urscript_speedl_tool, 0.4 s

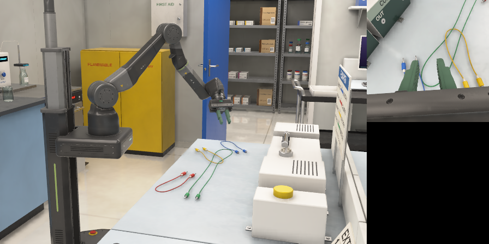R 204 453 1989, 18 64 -75, -97 0 -23, 29. Base. Camera 598, 0 22 97, 100 -1 0

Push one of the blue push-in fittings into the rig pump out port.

speedl(in_tool([-0.068, -0.065, -0.005, 0.10, -0.13, -0.13]), a=5)
rq_move(188)
set_base([0.000, 0.000, 0.000])
